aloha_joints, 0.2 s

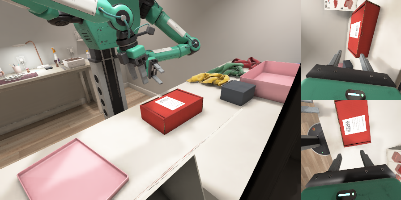R joints 108 42 -122 119 95 -55 -15, 491 -146 993, 1 20 -98, 100 -6 0, 60. L joints 39 35 -107 134 -44 -94 1, 384 65 914, 93 -19 -31, -31 6 -95, 60. Torso joints 703. Base. Camera 940 -463 1184, -69 55 -46, 66 75 -9
[0.685, 0.607, -1.868, 2.337, -0.760, -1.649, 0.023, 0.54, 1.883, 0.736, -2.136, 2.084, 1.663, -0.955, -0.264, 0.55, 0.703, 0.000, 0.000, 0.000]

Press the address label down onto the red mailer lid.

done
